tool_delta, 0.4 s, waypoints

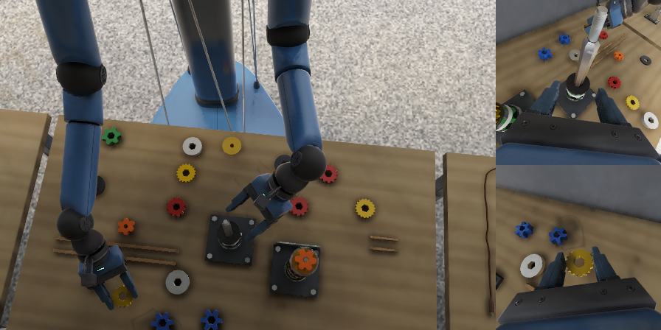R -309 1152 34, 32 67 -67, -90 0 -43, 50. L -24 1071 200, -62 67 -41, -55 1 84, 69. Base. Camera 1220, -1 95 30, 100 1 0

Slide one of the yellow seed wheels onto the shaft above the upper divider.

R567398417511501490490 L396502415503500496497 B500500500
